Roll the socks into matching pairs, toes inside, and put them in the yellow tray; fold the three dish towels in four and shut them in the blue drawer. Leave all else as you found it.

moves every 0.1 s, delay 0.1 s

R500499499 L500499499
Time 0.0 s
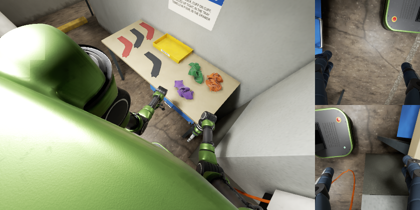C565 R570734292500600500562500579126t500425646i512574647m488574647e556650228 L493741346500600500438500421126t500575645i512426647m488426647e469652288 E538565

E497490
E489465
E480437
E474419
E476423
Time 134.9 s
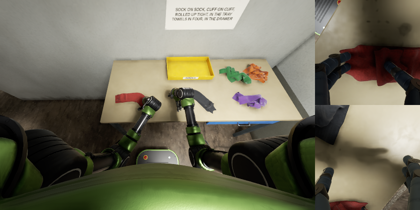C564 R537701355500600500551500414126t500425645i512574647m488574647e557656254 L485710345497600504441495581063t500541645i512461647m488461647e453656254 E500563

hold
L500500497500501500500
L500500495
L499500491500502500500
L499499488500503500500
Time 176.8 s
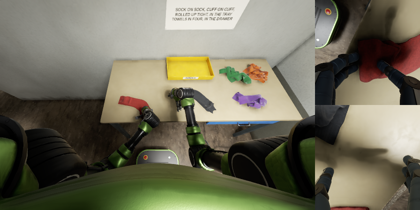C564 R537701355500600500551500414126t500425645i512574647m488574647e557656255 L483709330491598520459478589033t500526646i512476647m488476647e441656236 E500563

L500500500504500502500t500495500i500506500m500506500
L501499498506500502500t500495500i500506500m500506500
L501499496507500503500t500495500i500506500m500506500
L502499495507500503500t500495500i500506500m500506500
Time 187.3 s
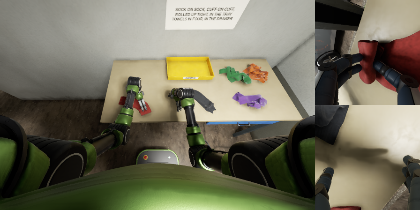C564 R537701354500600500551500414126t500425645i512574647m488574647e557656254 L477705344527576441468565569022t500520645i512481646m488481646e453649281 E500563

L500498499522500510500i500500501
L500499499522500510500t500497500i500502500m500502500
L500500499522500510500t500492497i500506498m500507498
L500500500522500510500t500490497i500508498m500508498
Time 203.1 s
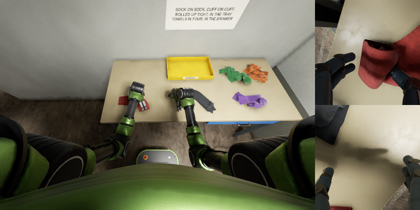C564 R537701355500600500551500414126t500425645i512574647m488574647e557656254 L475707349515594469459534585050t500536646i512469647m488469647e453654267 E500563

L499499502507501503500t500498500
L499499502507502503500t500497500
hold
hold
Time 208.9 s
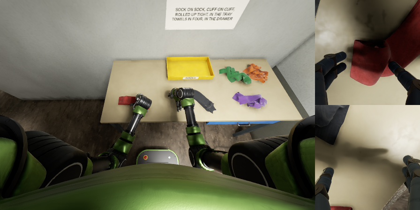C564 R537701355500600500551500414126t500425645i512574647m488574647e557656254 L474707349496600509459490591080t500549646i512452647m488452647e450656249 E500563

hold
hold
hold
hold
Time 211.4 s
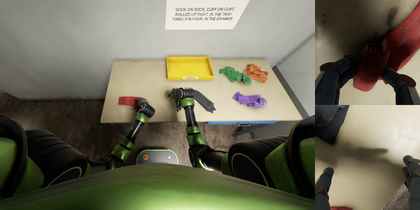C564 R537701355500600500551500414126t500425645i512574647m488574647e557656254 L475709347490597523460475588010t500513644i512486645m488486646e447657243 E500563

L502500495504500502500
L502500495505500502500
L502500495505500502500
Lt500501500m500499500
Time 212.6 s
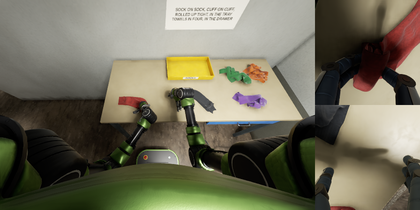C564 R537701355500600500551500414126t500425645i512574647m488574647e557656254 L476709344483592536462461584007t500512644i512488646m488488646e444656238 E500563

L502499495509500504500t500481490
hold
Lt500481490
hold
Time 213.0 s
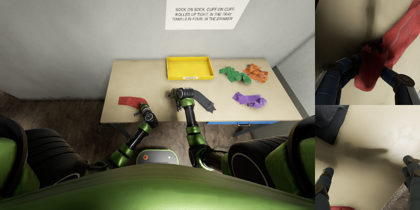C564 R537701355500600500551500414126t500425645i512574647m488574647e557656255 L477709344480588543463453580005t500511644i512489645m488489645e442656238 E500563

hold
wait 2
L500498500497500498500
L500496500494500497500
L499493501489499495500
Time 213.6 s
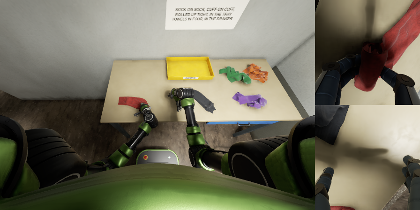C564 R537701355500600500551500414126t500425645i512574647m488574647e557656255 L477709344481589542463454581005t500511644i512489645m488489645e442656237 E500563

L499491501486499493500
L499490502483499492500
L498490502481499491500
L498490503480498490500
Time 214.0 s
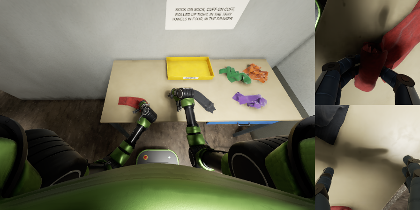C564 R537701355500600500551500414126t500425645i512574647m488574647e557656255 L476706344488596525459472587005t500511643i512488646m488489645e445656241 E500563

L498491503479498489500i500516493
L498490504479497489500
L498491505479497489500
L497491505479496489500
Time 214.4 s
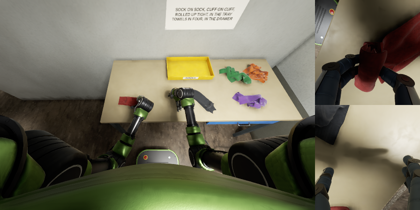C564 R537701355500600500551500414126t500425645i512574647m488574647e557656255 L476704345498600505455494589005t500511643i512488646m488488646e449657246 E500563

L496492505480496489500m500515493
L496493506480496488500
L496494506480496488500
L496496507480496488500
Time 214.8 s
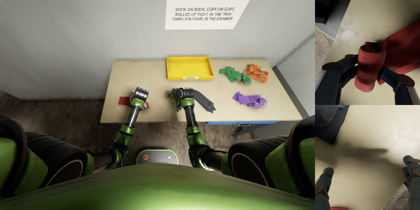C564 R537701355500600500551500414126t500425645i512574647m488574647e557656254 L475702346510598484452519586005t500510643i512488646m488488646e452656257 E500563

L495497507480496488500t500483492
L495498507480496488500
L495499507480495488500
L495500508481495487500
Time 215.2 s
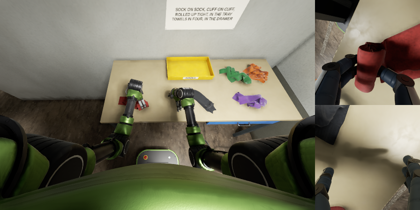C564 R537701355500600500551500414126t500425645i512574647m488574647e557656254 L474701348523590464452543577005t500509642i512487646m488488646e453653268 E500563

L494500508481495487500
L494500508481495487500
L493500508481495487500
L493501508482494487500
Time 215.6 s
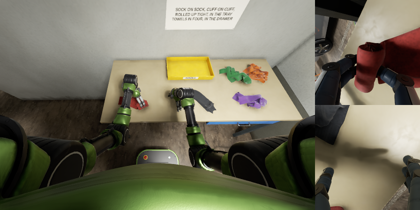C564 R537701355500600500551500414126t500425645i512574647m488574647e557656254 L473701350537577448456564563004t500509642i512487647m488487646e452649280 E500563

L493502509482494487500
L493504508484493487500
L494505507486494488500
L496507504490495492500
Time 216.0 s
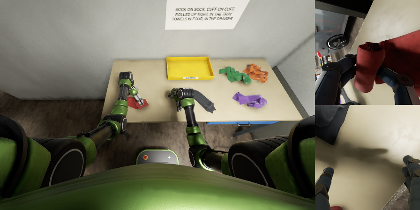C564 R537701354500600500551500414126t500425645i512574647m488574647e557656254 L471702352550560437463580546004t500508642i512487647m488487646e449644292 E500563

L498507502
L499505500
hold
hold
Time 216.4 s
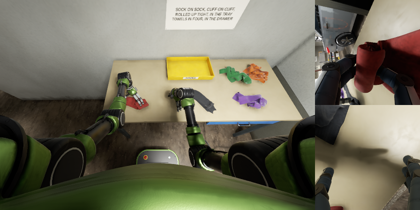C563 R532698355500600500551500414126t500425645i512574647m488574647e553653254 L466701353556552436465585539004t500508642i512487647m488487646e443637297 E500563

L500500499
hold
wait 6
L500500499505500504500t500487493i500516492m500515493
L500500498510500508500t500498499i500506496m500505497
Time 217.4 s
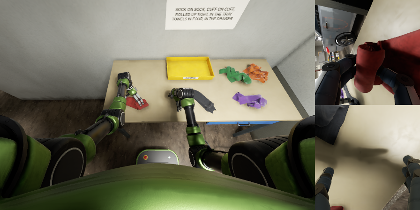C564 R537701354500600500551500414126t500425645i512574647m488574647e557656254 L471704353555553435465585540004t500508642i512487647m488487646e447640298 E500563

L501500497513500511500t500514503i500492499m500491500
L501500497515500512500t500521504i500485500m500485500
L501499498515500513500t500522503i500483501m500484501
L499499499515500513500t500513502i500488501
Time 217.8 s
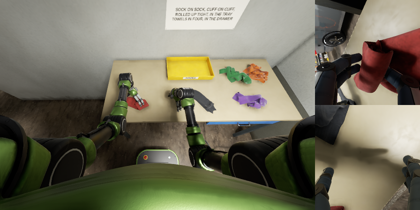C563 R532698355500600500551500414126t500425645i512574647m488574647e553653254 L466702353549567444456575550027t500523645i512478646m488478646e445642290 E500563

L499499500514500513500t500505500i500495500m500496500
L498499501514500512500t500500499i500499500
L499499501514500512500t500499500
L499498501515500512500
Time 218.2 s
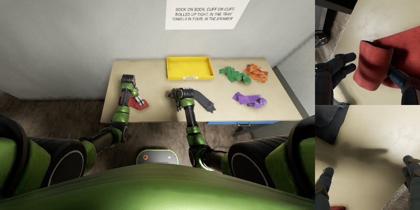C564 R537701355500600500551500414126t500425645i512574647m488574647e557656254 L470705354539581455447559561043t500531645i512470647m488471646e451648283 E500563

L499498500514500512500
L499498500514500512500
L498499501512500510500
L498499501510500509500
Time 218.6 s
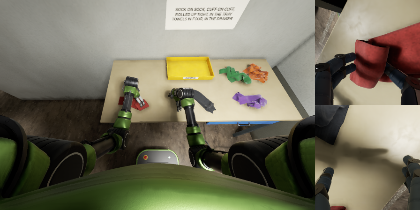C564 R537701355500600500551500414126t500425645i512574647m488574647e557656254 L469705355527591468441542569042t500530646i512470647m488471646e452651276 E500563

L498500501508500507500
L498500501507500506500
L498499501506500506500
L498499501506500505500
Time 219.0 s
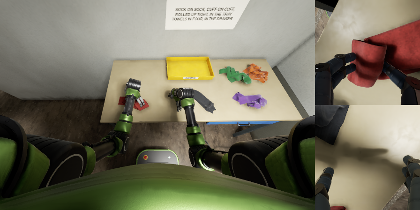C564 R537701355500600500551500414126t500425645i512574647m488574647e557656254 L469705356520595476438531572042t500530646i512470647m488471646e453652271 E500563

L498499501506500506500
L498499501507500506500
L499499502507500506500
L498499501506500505500
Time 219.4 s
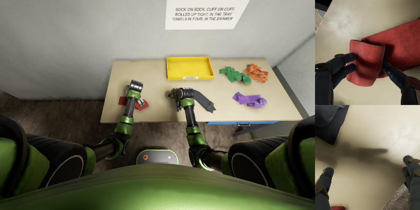C564 R537701355500600500551500414126t500425645i512574647m488574647e557656254 L468705356514597483436522574042t500530646i512470647m488471646e453653269 E500563

L499499501505500504500
hold
hold
L500499499500500500500
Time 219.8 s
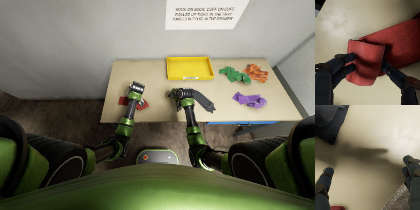C564 R537701355500600500551500414126t500425645i512574647m488574647e557656254 L467705357510599488436516575042t500530646i512470647m488471646e453654267 E500563

hold
hold
hold
R499499500 L500498499
R498499502 L500497499501500501500
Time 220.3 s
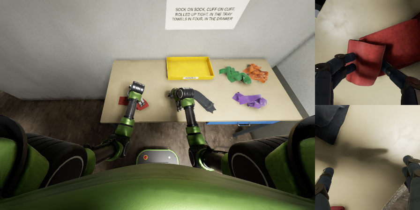C564 R537701355500600500551500414126t500425645i512574647m488574647e557656254 L467705357510599488436516575042t500530646i512470647m488471646e453654267 E500563

R496499504 L500494499
R495499506 L500492499502500501500
R493499508 L500490499502500501500
R492500509 L500490499502500502500
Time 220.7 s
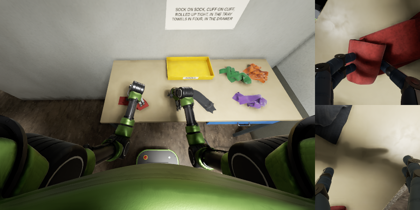C564 R536700356500600500551500414126t500425645i512574647m488574647e557656256 L467703357510599489435515575042t500530646i512470647m488471646e453654266 E500563

R491500511 L500490499502500502500
R491499512 L500490499502500502500
R491499513 L500490499503500502500
R490499512 L501491498503500502500
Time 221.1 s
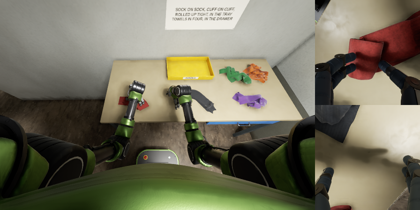C564 R533701360500600500551500414126t500425645i512574647m488574647e556655259 L467700357508599491435512575042t500530646i512470647m488471646e453654266 E500563

R490499513 L501492498503500502500
R489499513 L501492498503500502500
R488499515 L501493497503500503500
R488499516 L503493496504500504500
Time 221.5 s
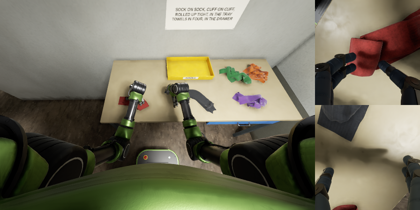C564 R530701364500600500551500414126t500425645i512574647m488574647e555654264 L468698357505600494435508576042t500530646i512470647m488471646e453654264 E500563

R487499516 L505494493504500504500
R487499517 L507493491505500504500
R487500516 L508494489504500504500
R487499517 L509495488504500504500
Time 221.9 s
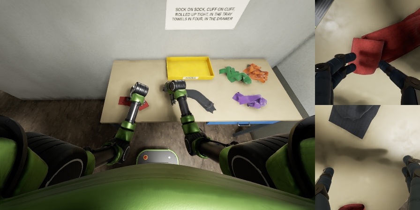C564 R526701369500600500551500414126t500425645i512574647m488574647e553653269 L469696355501600499435502576042t500530646i512470647m488471646e454655262 E500563

R489499514 L508496490504500503500
R491499512 L507498491503500502500
R494499507
L503499496501500501500
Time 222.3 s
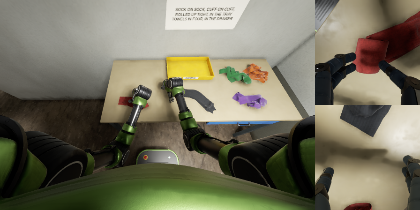C564 R523701374500600500551500414126t500425645i512574647m488574647e551651274 L471695352498600503435497576042t500530646i512470647m488471646e453655258 E500563

L501499498
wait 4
R501500499
hold
hold
L502499501t500508500i500492500m500492500
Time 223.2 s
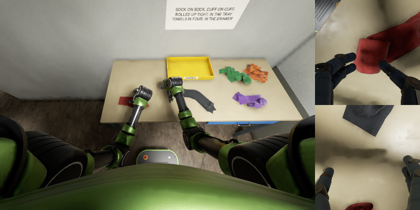C564 R522701375500600500551500414126t500425645i512574647m488574647e551651275 L472695352497600503435496576042t500530646i512470647m488471646e453655258 E500563

L503499503t500517500i500484500m500483500
L503500503t500522500i500478500m500478500
hold
L500500501m500490500
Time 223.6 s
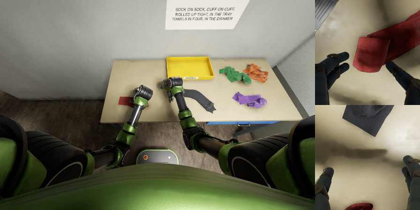C564 R522701375500600500551500414126t500425645i512574647m488574647e551651275 L472695353497600503435496576076t500547646i512454647m488454647e454655259 E500563

hold
hold
L499500500499500499500
hold
hold
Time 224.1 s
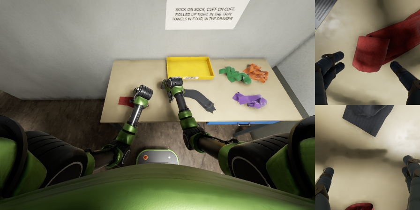C564 R522701375500600500551500414126t500425645i512574647m488574647e551651275 L472695353497600503435496576088t500553646i512448647m488448647e454655259 E500563

R500499499 L499499500
L499499500
hold
L499500500
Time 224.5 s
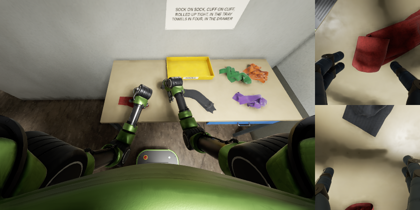C564 R522701375500600500551500414126t500425645i512574647m488574647e551651275 L472695354498600502435497576088t500553646i512448647m488448647e454655259 E500563

hold
L499500500
hold
L499499500
L499500500
hold
L499500500
hold
L500499500
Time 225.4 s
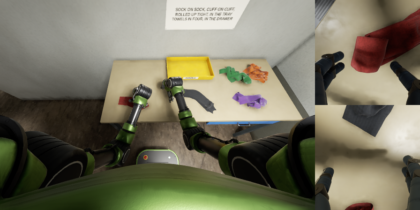C564 R522701375500600500551500414126t500425645i512574647m488574647e551651275 L471696354498600502435497576088t500553646i512448647m488448647e454655260 E500563

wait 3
L500504499t500502500i500499500m500499500
L500509498502500501500
L500514498503500502500
L501516498503500503500m500499500
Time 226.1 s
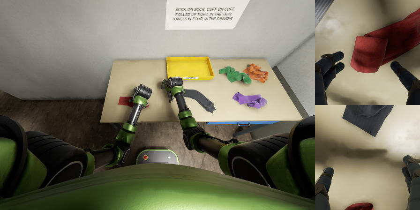C564 R522701375500600500551500414126t500425645i512574647m488574647e551651275 L471696354498600502435497576089t500554646i512447647m488448647e454655260 E500563

L501516498503500503500
L501516498503500503500
L500516498504500503500
L500516499504500503500
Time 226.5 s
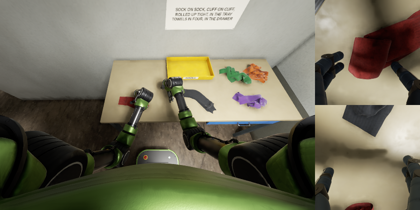C564 R522701375500600500551500414126t500425645i512574647m488574647e551651275 L472702354495600506435492576090t500555646i512447647m488447647e453655258 E500563

L500516499504500503500
L501515499504501503500
L501511498
hold
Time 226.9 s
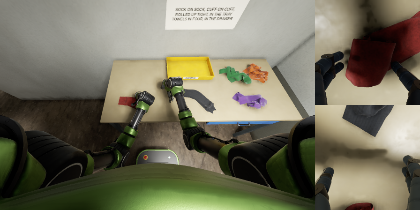C564 R522701375500600500551500414126t500425645i512574647m488574647e551651275 L471707354492599510435487575090t500555646i512447647m488447647e453656256 E500563

hold
hold
hold
hold
hold
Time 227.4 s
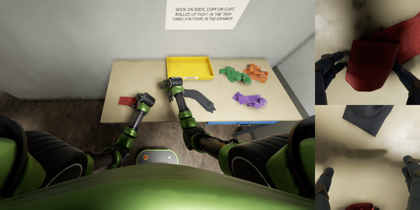C564 R522701375500600500551500414126t500425645i512574647m488574647e551651275 L472708354491599511436486575090t500554646i512448647m488447647e453656255 E500563

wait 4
L500500499t500499500i500501500m500501500
Lt500496500i500505500m500504500
L501500498501499501500
Lt500496500i500505500m500504500
Lt500496500i500505500m500504500
L501500498501500501500t500496500i500505500m500504500
L501500498t500496500i500505500m500504500
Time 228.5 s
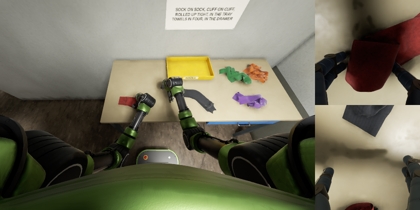C564 R522701375500600500551500414126t500425645i512574647m488574647e551651275 L472708354490599512436484575079t500549646i512454647m488452647e453656255 E500563

L502500497t500496500i500505500m500505500
L502499497501500501500t500496500i500505500m500505500
Lt500496500i500505500m500505500
L501499498t500496500i500505500m500505500
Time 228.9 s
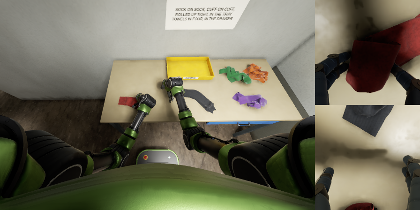C564 R522701375500600500551500414126t500425645i512574647m488574647e551651275 L472709353489599513436483575069t500545646i512459647m488457647e453656255 E500563

L501500498501500500500t500495500i500505500m500505500
L501500498501500501500t500495500i500505500m500505500
L501500498t500495500i500505500m500505500
L502500497502500501500t500495500i500505500m500505500
